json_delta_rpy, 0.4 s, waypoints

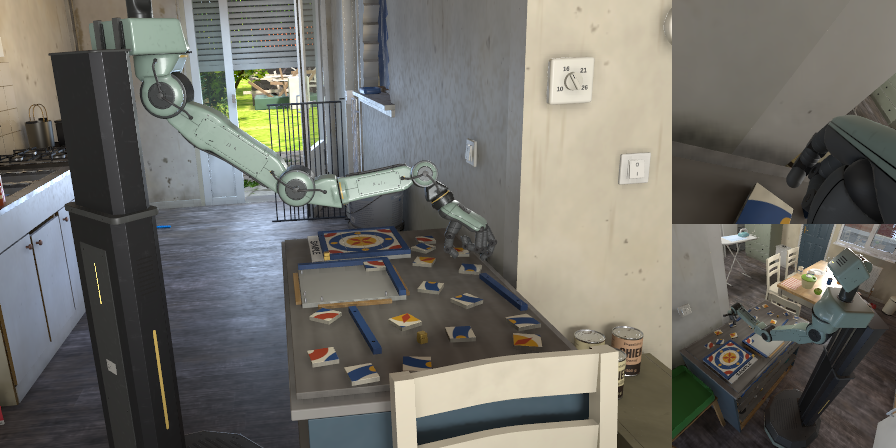R 587 -593 56, -1 1 -100, 36 -93 -1, 36, tips 20 18 138, 20 95 139, 8 52 89, -13 48 80. Base. Camera -811 -1398 617, 70 65 -27, 67 -74 -5

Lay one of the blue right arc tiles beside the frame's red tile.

{"arm": {"position": {"x": 3.1, "y": -4.6, "z": -4.0}, "rotation": {"roll": -0.6, "pitch": -0.3, "yaw": -0.2}, "thumb": {"thumb_x": 0.0, "thumb_y": -0.5, "thumb_z": -0.3}, "index": {"index_x": 0.0, "index_y": -0.7, "index_z": 0.1}, "middle": {"middle_x": 0.0, "middle_y": 0.1, "middle_z": -0.6}, "ring": {"ring_x": 0.0, "ring_y": 0.0, "ring_z": 0.1}}, "base": {"forward": -0.3, "left": 0.0, "turn_left": 0.0}}
